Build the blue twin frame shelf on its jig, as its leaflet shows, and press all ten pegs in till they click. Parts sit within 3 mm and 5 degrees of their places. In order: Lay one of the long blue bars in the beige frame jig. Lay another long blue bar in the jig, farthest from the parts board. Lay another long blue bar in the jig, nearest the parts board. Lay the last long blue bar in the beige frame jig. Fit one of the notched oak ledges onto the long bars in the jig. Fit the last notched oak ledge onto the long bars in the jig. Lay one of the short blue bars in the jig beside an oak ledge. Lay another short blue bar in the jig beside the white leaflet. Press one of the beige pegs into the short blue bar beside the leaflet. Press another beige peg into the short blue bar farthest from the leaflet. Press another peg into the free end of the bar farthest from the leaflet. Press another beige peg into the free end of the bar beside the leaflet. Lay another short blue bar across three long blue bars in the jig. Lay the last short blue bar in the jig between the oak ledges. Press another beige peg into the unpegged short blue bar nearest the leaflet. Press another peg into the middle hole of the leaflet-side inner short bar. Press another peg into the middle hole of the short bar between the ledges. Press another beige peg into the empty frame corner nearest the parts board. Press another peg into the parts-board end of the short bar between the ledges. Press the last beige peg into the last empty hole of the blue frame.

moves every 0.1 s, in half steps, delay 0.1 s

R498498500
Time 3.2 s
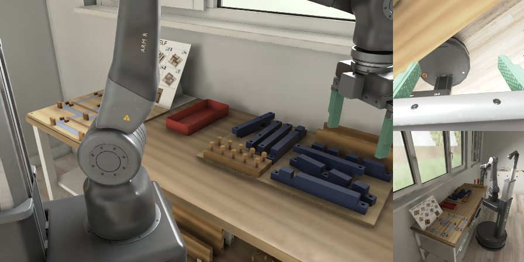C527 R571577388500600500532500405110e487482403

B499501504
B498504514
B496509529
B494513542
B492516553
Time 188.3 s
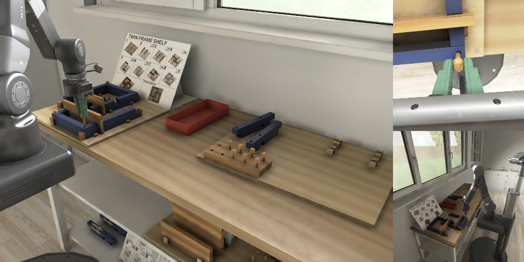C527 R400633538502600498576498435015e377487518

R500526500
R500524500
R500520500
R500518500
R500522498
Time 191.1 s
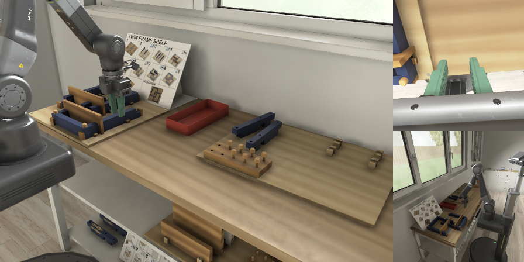C527 R439626528501600500576499435030e399488508

R606502470
R606502470
R606502470
R606502472500500500500
R604502472
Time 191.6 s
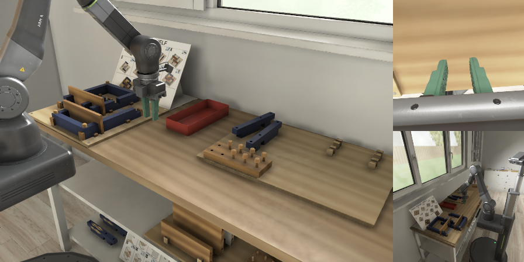C527 R472627520500600500576500435030e416495506

R604500472
R604500472
R602500470
R602502470
R602502472
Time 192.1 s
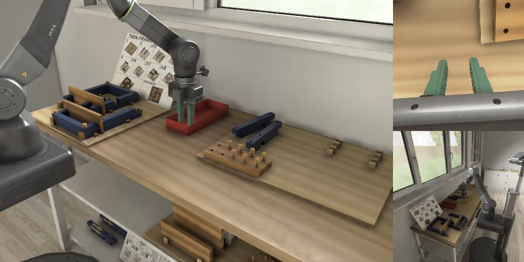C527 R501627512500600500576500435030e434505503

R602504472502500500500
R598508474
R590514476
R566518482
R538518488
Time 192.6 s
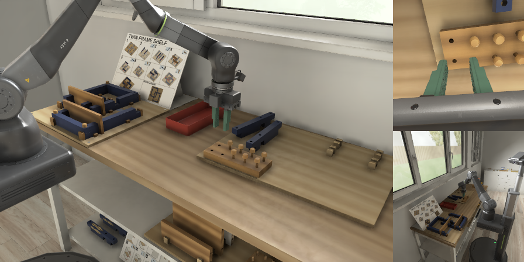C527 R526631506499600501576501435030e450520501

R516510494
hold
hold
hold
hold
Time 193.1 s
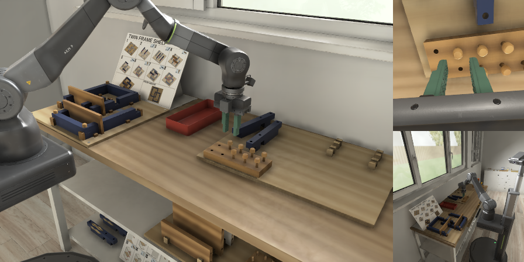C527 R529632505500600500576500435030e451522500

hold
hold
R496496502
hold
R496498500
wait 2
R498510500
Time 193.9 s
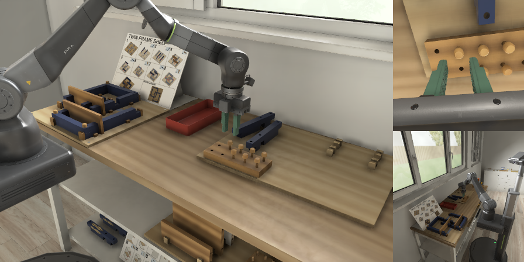C527 R528632505500600501576500435030e451522500

R498524500
R498534500
R498534500
R498526500
R498520500
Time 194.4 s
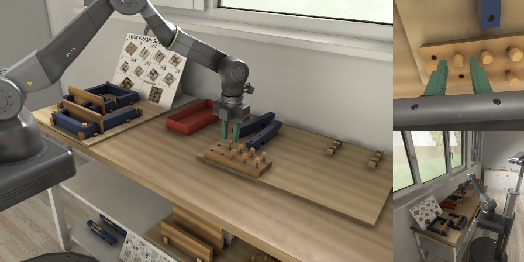C527 R529641505500600500576500435030e454526501

hold
R498500500
R498496500500498498470
hold
hold
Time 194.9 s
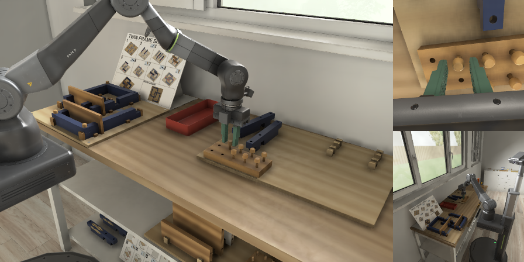C527 R529642505500600500577500436030e455527501

hold
R496498498
hold
hold
R498498500
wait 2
R498476500
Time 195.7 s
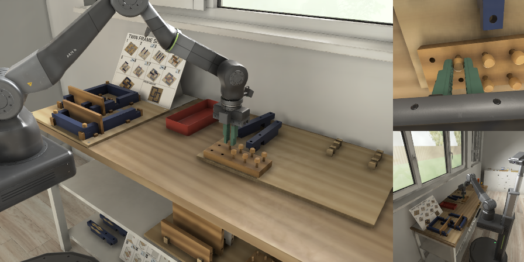C527 R529642505500600500577500436015e455527501

R496452500
R496428500
R492414506
R476420528
R456438552
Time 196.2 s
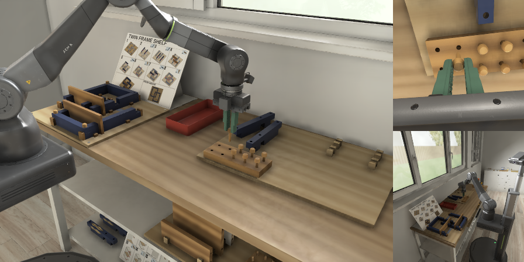C527 R528626506501600501577500436015e447517501

R442460572
R436476582
R432488586
R430494586
R430500584
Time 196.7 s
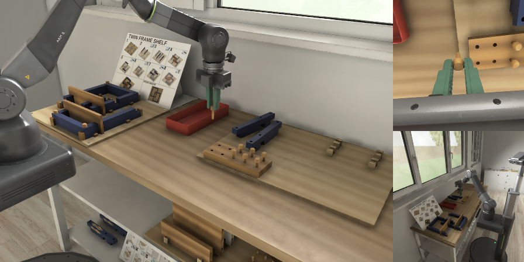C527 R511618527501600500577500436015e434508510

R432504586
R432504586
R432504586
R430506584
R432506586
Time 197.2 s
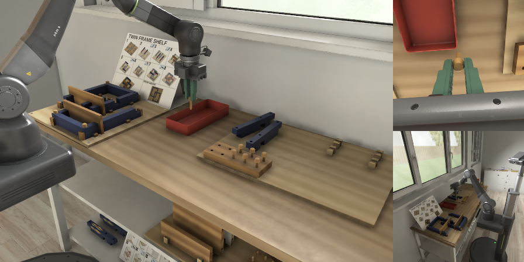C527 R492619551501600500577499436015e423505521

R432504586
R432504584
R432504584
R432506584
R432506586
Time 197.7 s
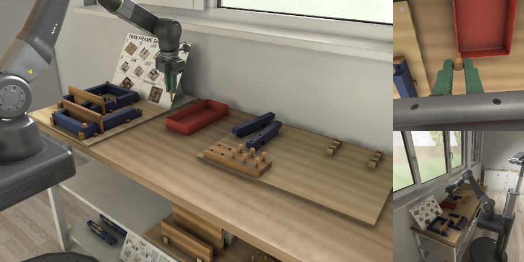C527 R473621574501600500577499436015e413505532

R432504586
R432504584
R432506582
R432506584
R432506584
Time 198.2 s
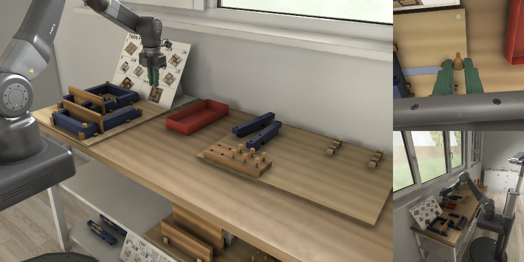C527 R455623598501600500577499436015e403509544

R434508584
R434512582
R436514582
R440518574
R456522552
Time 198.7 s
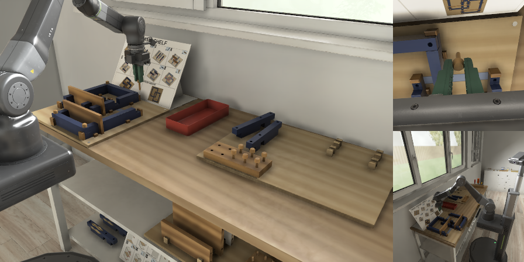C527 R435627623501600500577499436015e394518556

R474520530
R490510512
R498502502
hold
hold
